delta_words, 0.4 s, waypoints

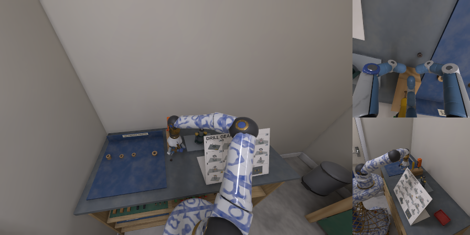R -9 659 486, 1 100 0, -99 1 12, 22, tips 0 -20 132, 16 9 132, -16 9 132. Base. Camera 753, 0 61 79, 100 0 0

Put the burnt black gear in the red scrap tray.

R left 26 down 61 near 12 ccw 14 open 3t500500500i502501501m498501501 B500500500
